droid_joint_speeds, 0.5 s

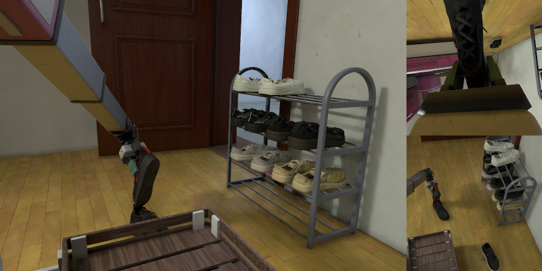R joints -65 60 255 259 -29 -99 -35, 363 696 268, 19 -72 -67, 97 26 0, 46. Camera 129 -319 640, 42 88 -23, 90 -43 1

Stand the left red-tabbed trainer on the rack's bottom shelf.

[-0.01, -0.02, 0.017, 0.017, 0.03, 0.02, 0.03, 0.60]
